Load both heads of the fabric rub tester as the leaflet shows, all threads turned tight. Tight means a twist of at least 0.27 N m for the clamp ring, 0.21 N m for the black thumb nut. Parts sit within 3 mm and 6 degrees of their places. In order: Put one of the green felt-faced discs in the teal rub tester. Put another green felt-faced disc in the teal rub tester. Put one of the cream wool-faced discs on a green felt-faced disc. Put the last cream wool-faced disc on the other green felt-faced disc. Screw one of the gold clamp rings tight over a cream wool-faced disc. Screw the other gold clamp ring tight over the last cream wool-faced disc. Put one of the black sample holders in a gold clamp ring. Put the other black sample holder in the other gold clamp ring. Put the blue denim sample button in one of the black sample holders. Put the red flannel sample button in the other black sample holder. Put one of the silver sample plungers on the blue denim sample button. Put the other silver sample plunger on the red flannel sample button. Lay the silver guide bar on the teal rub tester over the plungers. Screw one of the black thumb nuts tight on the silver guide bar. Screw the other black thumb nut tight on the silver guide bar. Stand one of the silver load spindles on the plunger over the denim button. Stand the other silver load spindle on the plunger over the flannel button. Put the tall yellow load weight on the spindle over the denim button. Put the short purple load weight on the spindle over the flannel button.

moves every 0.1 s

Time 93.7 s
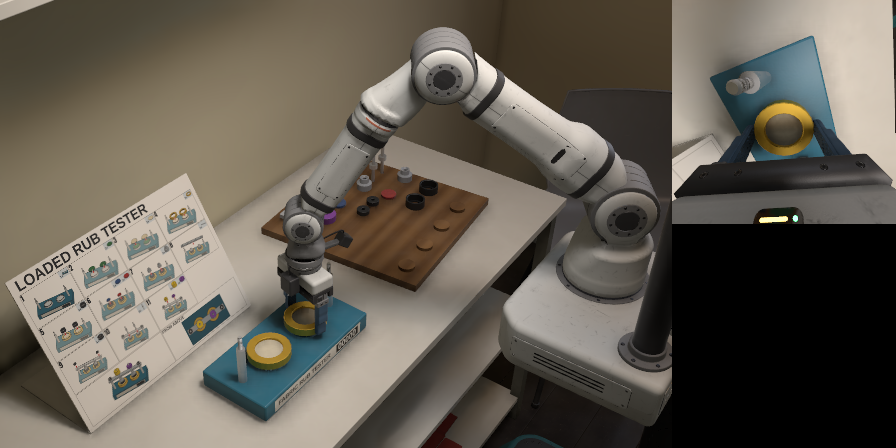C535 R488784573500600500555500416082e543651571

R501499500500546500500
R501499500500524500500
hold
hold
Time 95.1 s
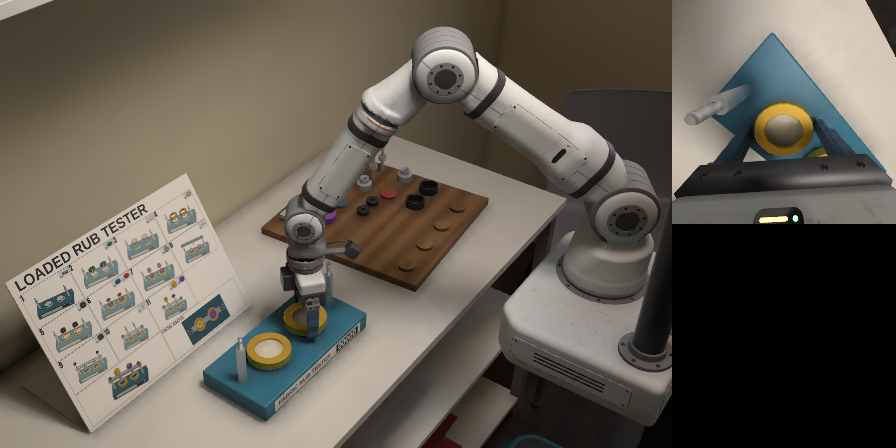C535 R488784573500600500536500407089e543651571

R500500500501443500500
R500500500501442500500
R500500500500442500500
R500499500500442499500
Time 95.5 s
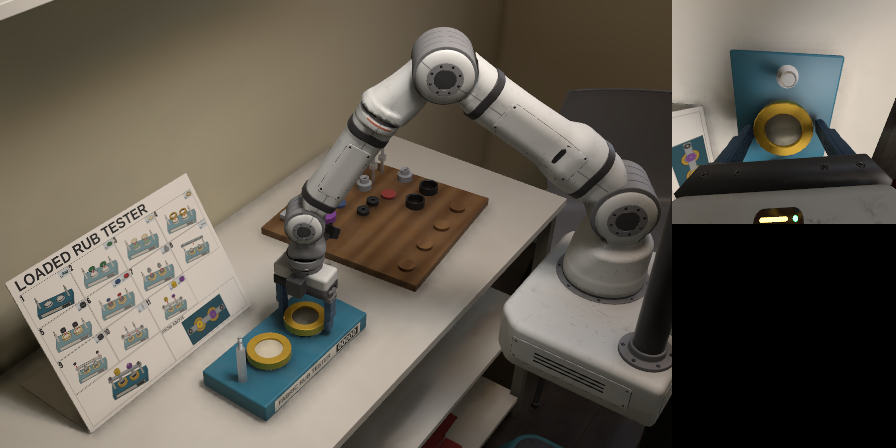C535 R488784573500600500593500463089e543651571

R500499500500442500500
R500500499500442500500
R500500500500443500500
R500500500501443500500
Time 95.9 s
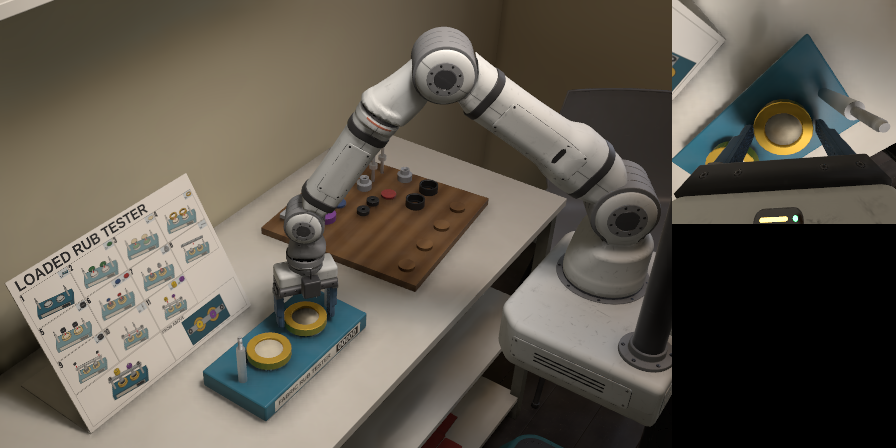C535 R488784573500600500591500542089e543651571

R500500500501442500500
R500500500501442500500
R500500500500442499500
R500499500500442499500
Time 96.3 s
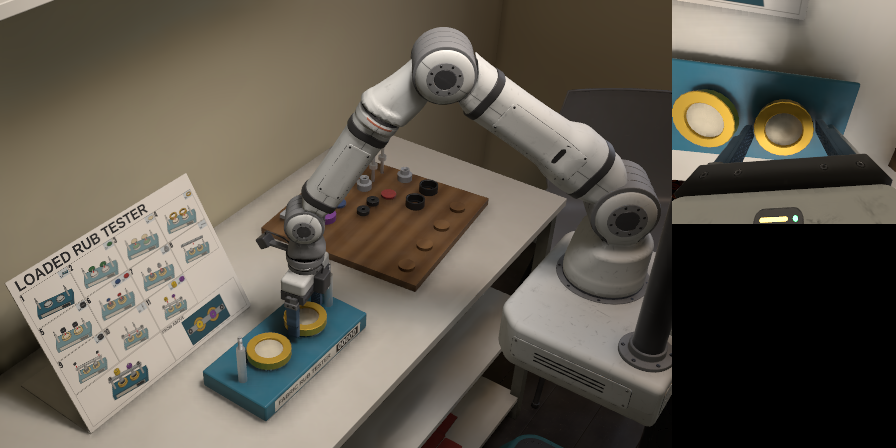C535 R488784573500600500531500595089e543651571

R500499500500442500500
R500500500500442500500
R501500500500442500500
R500500500501443500500
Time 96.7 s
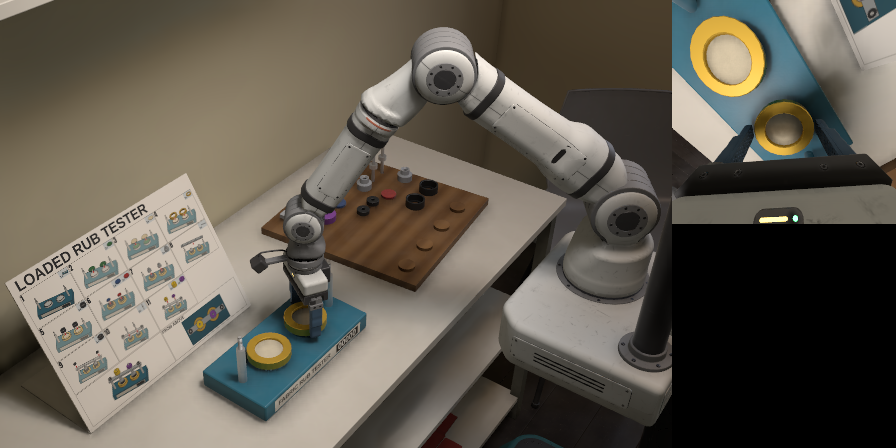C535 R488784573500600500451500587089e543651571

R500499500501443500500
R500500500500442500500
R500500500500442500500
R500500500500442500500
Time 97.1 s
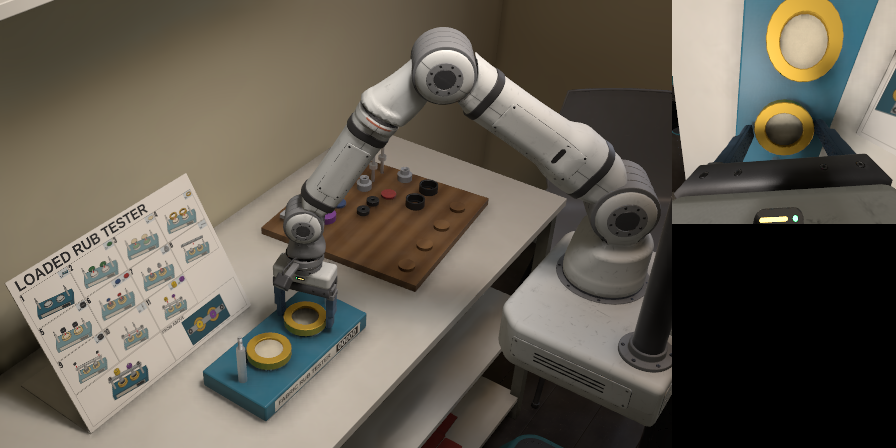C535 R488784573500600500406500533089e543651571

R501499500501442500500
R500500500501442500500
R500500500500442500500
R500500500500442500500
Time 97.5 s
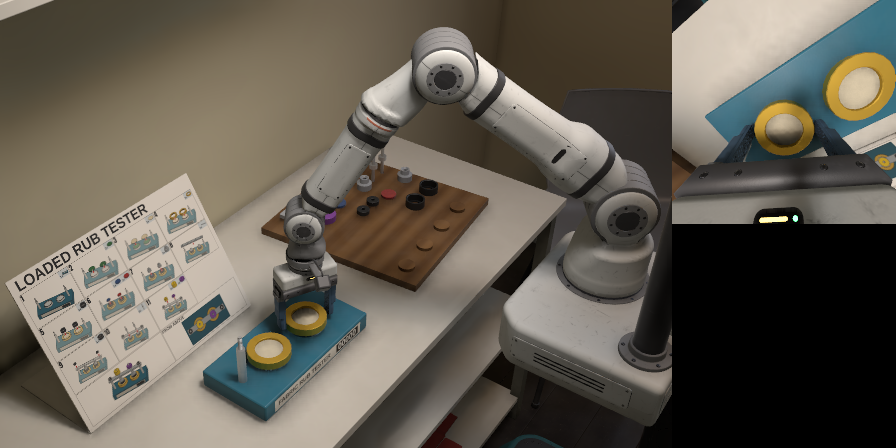C535 R488784573500600500417500444089e543651571

R500499500500443500500
R500499500500455500500
R500500500500476500500
hold
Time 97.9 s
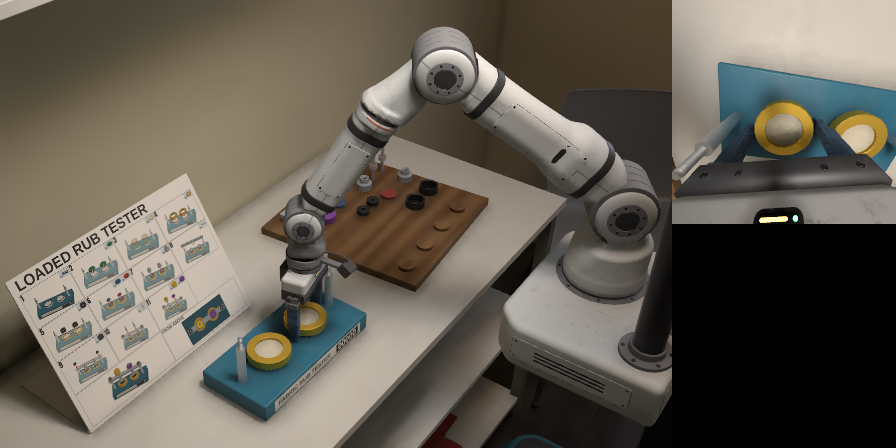C535 R488784573500600500464500407089e543651571

hold
R500500500500501500487
hold
hold
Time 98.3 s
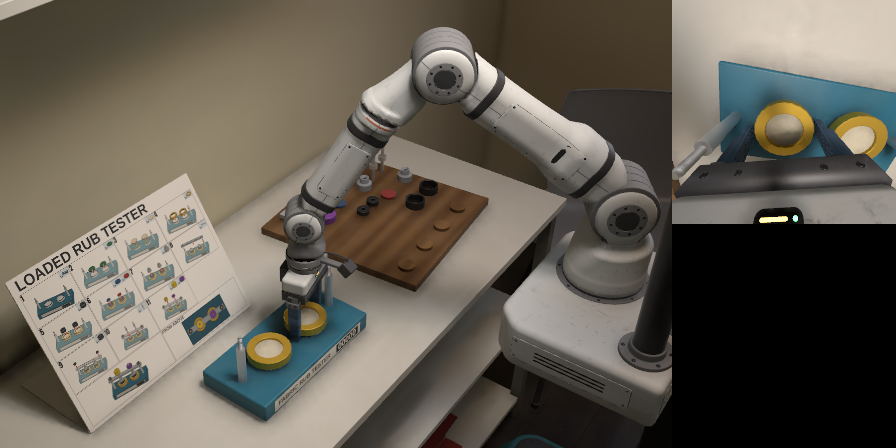C535 R488784573500600500464500407082e543651571

hold
hold
hold
R501499500500512500493
R501499500500534500504
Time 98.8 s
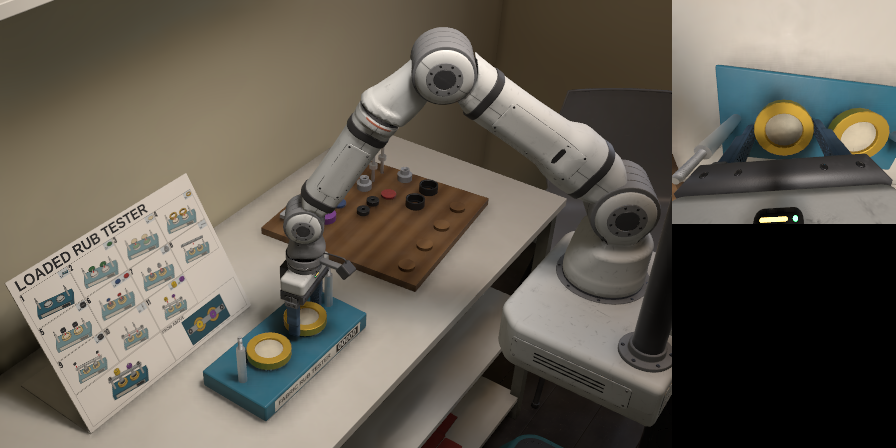C535 R488784573500600500454500411081e543651571

R501499500500551500500
R501499500500557500500
R501499500500558500500
R501499500500558500500
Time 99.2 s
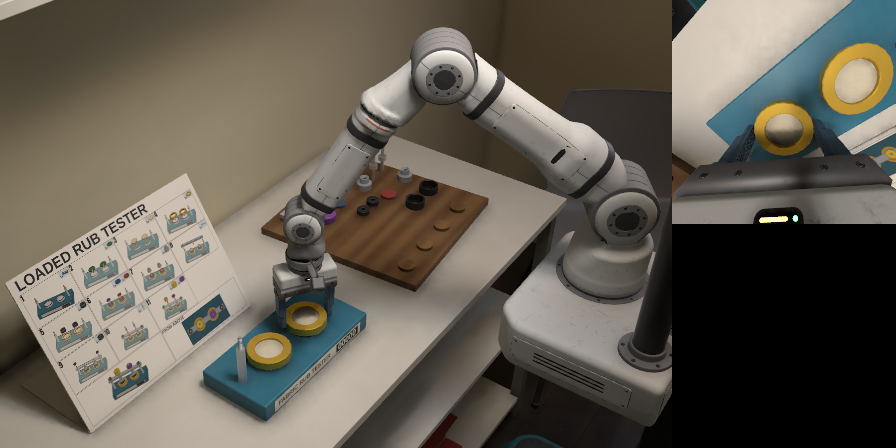C535 R488784573500600500404500472081e543651571

R501499500499558500500
R501499500499558500500
R501499500500558500500
R501499500500557500500
